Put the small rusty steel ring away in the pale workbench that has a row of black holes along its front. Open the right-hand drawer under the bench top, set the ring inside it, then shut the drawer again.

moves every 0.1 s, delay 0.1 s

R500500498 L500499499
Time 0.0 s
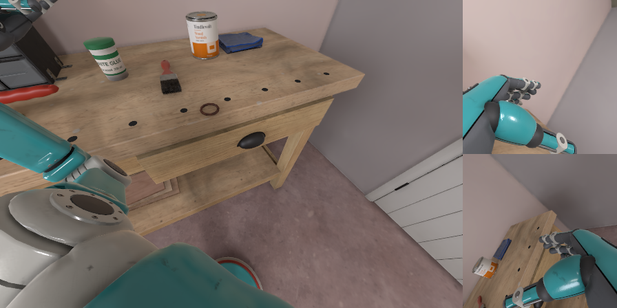C551 R577509273434493575570531564063t510492581i514569582m503570583r492570580l481569568e588547201 L449502316595483526530535411064t510508581i514431582m503430583r492430580l481431568e443562283

R500497498e500495498 L500497498
R499490498e500486494 L499491498e497492496
R499485498e500479492 L499485498e496487494
R499486498e500479492 L499485499e497487494
R500493499e500486494 L500492499e498493496
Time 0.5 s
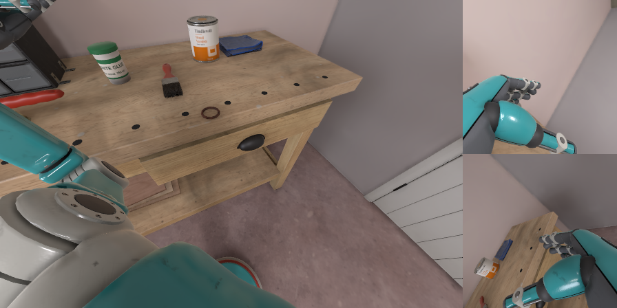C551 R577508273434493575570531564063t510492581i514569582m503570583r492570580l481569568e589546199 L449502316595483526530535411064t510508581i514431582m503430583r492430580l481431568e442563283

Re500494497 Le499499497
hold
hold
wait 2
Li499500500m500508500r500503501
Li498500499m500526493r500518499l501510504
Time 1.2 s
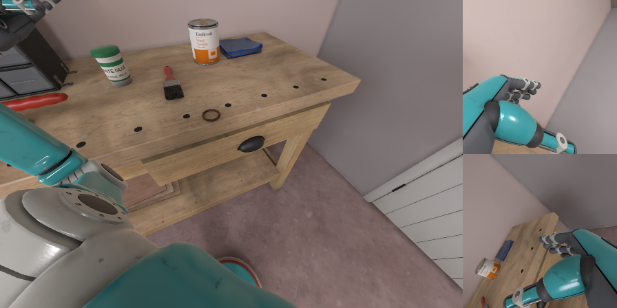C551 R578509273434493575570532564063t510492581i514569582m503570583r492570580l481569568e589544198 L449502316595483526530535411064t510508581i514431582m503431583r492430580l481431568e441563281

Lt500501499i497500499m501537478r501539485l503530501
Lt500501498i497500498m501530469r502538468l505541485
Lm501514475r501522466l503530469
Lt500500499l502512474
Ll500500487
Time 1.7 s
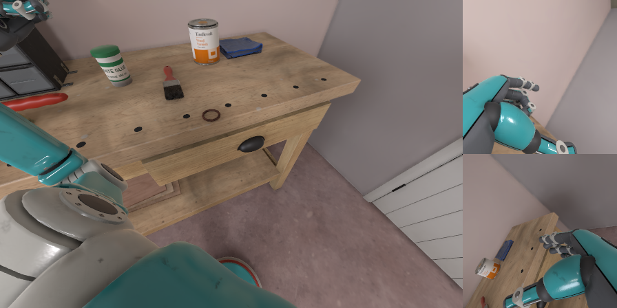C551 R578509273434493575570532564063t510492581i514569582m503570583r492570580l481569568e589544198 L449502316595483526530535411047t510508580i510432581m504471551r493474548l486475548e441563281

Ll500500497
Lt506491502i504510502m500503504r500503505l501501504
Lt519478501i504517502r500501507l501499507
Lt517468500i504512503m500502505r500500507l500498507
Lt512462493i501518498m500502505r500500507l500499506
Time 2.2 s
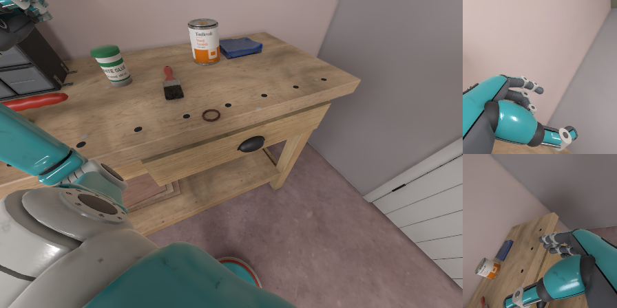C551 R578509273434493575570532564063t510492581i514569582m503570583r492570580l481569568e589544198 L449502316595483526530535411026t522494582i514443582m504474554r493476550l487475547e441563281

Lt504463485i500518497m500501505r500501506l500500505
Lt500471480i499518495m500501505r500501505l501500505
Lt497481480i499516492m500501505r500500505l501500505
Li499515491m500500505r500500506l500499505
Li499511491m500500506r500500505l500499505
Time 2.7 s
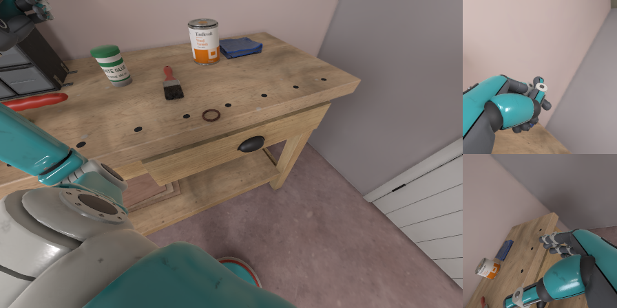C551 R578509273434493575570532564063t510492581i514569582m503570583r492570580l481569568e589544198 L449502316595483526530535411000t528448560i513470576m504476562r493476560l487474555e441563281

Li499507492m500500506r500500505l500498505
Lt502500499i500503494m500499505r500499505l499498505
Lt506499495i500501496r500498505l500496506
Lt508497492r500498505l500495506
Lt506497493l502494505
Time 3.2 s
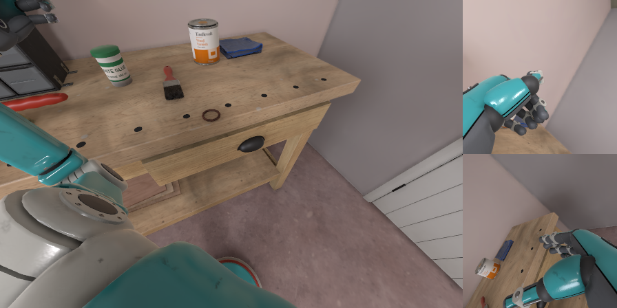C551 R578509273434493575570532564063t510492581i514569582m503570583r492570580l481569568e589544198 L449502316595483526530535411000t531444553i513479565m504475569r494475569l482473564e441563281

Ll502495504
Ll502495504
L500499498l502495503
Ll502496502
L499499498
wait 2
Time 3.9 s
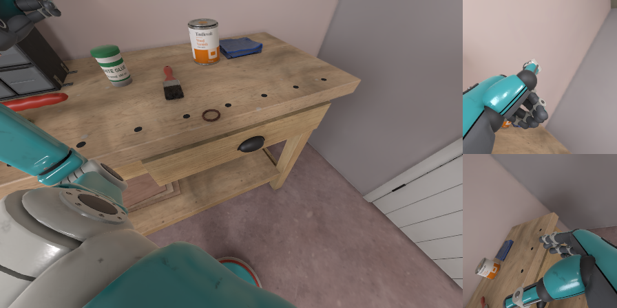C551 R578509273434493575570532564063t510492581i514569582m503570583r492570580l481569568e589544198 L449502316595483526530535411000t535442548i513479565m504475570r493473572l483468570e441563281

L505505499503501504500
L511510500506501509500
L518516500509502515500
L523522501512502520500
L526525501514503523500
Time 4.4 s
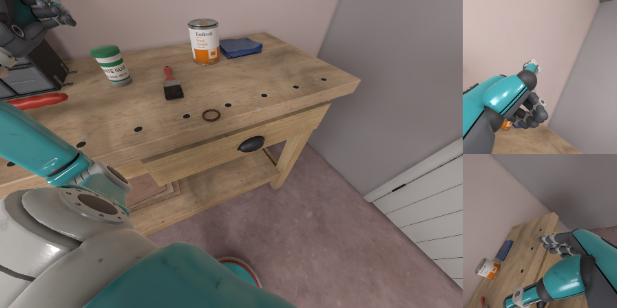C551 R578509273434493575570532564063t510492581i514569582m503570583r492570580l481569568e589544198 L453506316597493523524545414000t535442548i513479565m504475570r493473572l483468570e443565281

L527526501515503524500
L527527501515503524500
L527527502515503524500
L527526502514503524500
L526527501514503524500
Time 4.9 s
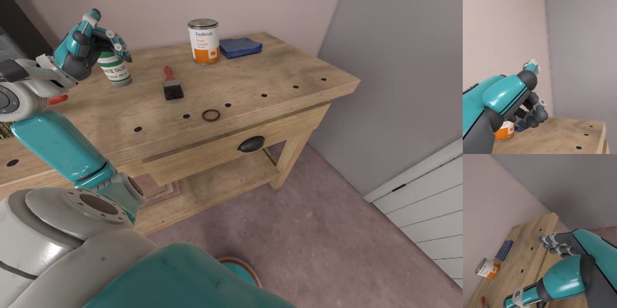C551 R578509273434493575570532564063t510492581i514569582m503570583r492570580l481569568e589544198 L468521318593529521495570429000t535442548i513479565m504475570r493473572l483468570e449570279

L526527501515504524500
L526527501515504525500
L525527501514503525500
L524527501514503524500
L524527501514504524500
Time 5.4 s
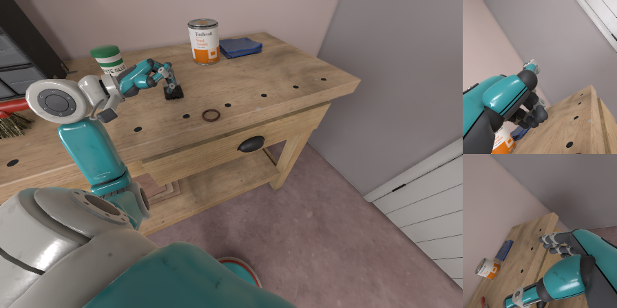C551 R578509273434493575570532564063t510492581i514569582m503570583r492570580l481569568e589544198 L481536319574561528457575449000t535442548i513479565m504475570r493473572l483468570e452574276

L524528501514505524500
L523528501514505524500
L522528501514504524500e503503498
L521527501514504524500e503502500
L521527501513505524500
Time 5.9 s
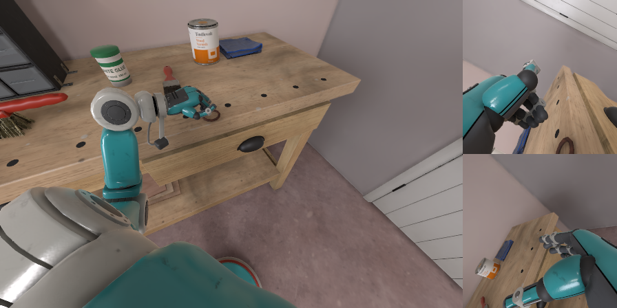C551 R578509273434493575570532564063t510492581i514569582m503570583r492570580l481569568e589544198 L493552321546579541424559472000t535442548i513479565m504475570r493473572l483468570e452576273

L520528501513505524500
R499499499 L520528501513505524500
L519527501513505525500
L518526501513506525500
L518526501513506524500e510500506
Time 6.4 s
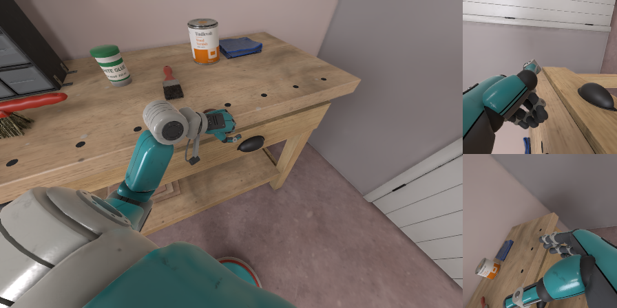C551 R578509273434493575570532564063t510492581i514569582m503570583r492570580l481569568e589543198 L504567322514580558403524490000t536442548i513479565m504475570r493473572l483468570e452575274

L517526500513506524500
L517526500512505525500
L516525500512505525500
L516524500512506525500
L515524499511506525500
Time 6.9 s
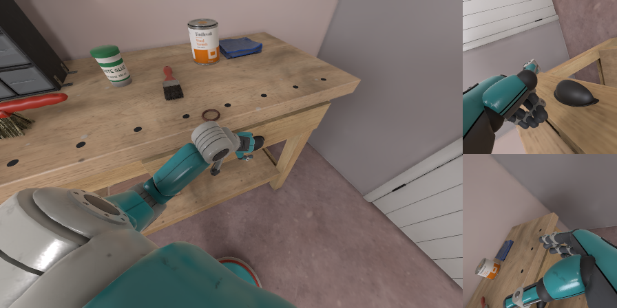C551 R578509273434493575570532564063t510492581i514569582m503570583r492570580l481569568e588544198 L512580323487565575402480501000t535442548i513479565m504475570r493473572l483468570e458576277

L514523499511506525500
L514522499511506525500
L513521500511506525500
L512521501511506525500
L511520501511506525500
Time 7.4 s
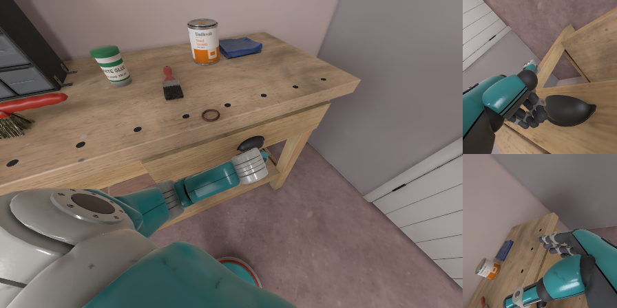C551 R578509273434493575570532564063t510492581i514569582m503570583r492570580l481569568e588544198 L520592324472538588422437502000t535442548i513479565m504475570r493473572l483468570e468577280

L510520502510506525500
L508519503510507525500
L507518505510507525500
L505517506510507525500
L503517507510507524500
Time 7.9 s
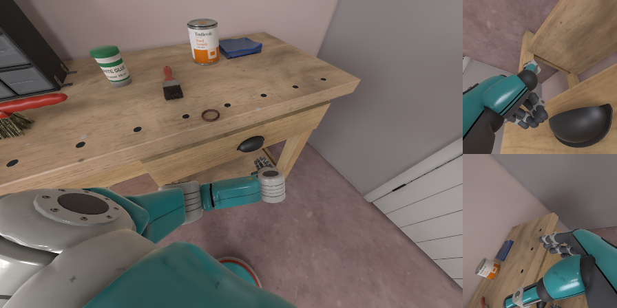C551 R578509273434493575570532564063t510492581i514569582m503570583r492570580l481569568e588544198 L525602326472507596458409494000t535442548i513479565m504475570r493473572l483468570e479576280

L501515508509506524500
L500512509508506523500
L498508507507505518500
L497504505505504513500
L498501503503502507500
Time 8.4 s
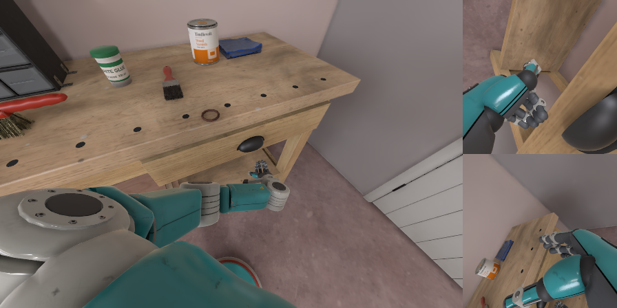C551 R577509273434493575570532564063t510492581i514569582m503570583r492570580l481569568e588544198 L527608330486482597497402481000t535442548i513479565m504475570r493473572l483468570e488574279

L498500501
hold
hold
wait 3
L497499500
hold
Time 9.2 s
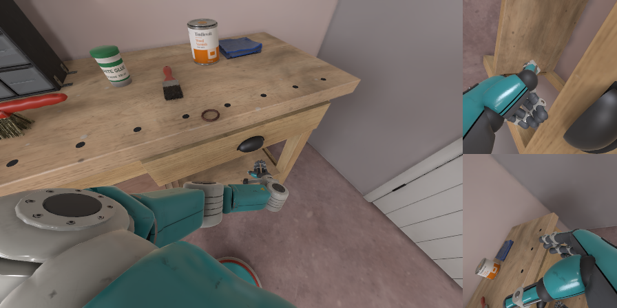C551 R577509273434493575570532564063t510492581i514569582m503570583r492570580l481569568e588544198 L527609331489479597502402479000t535442548i513479565m504475570r493473572l483468570e490574279

hold
hold
L494499508
L490499518
L486498525499500500500
L485496526
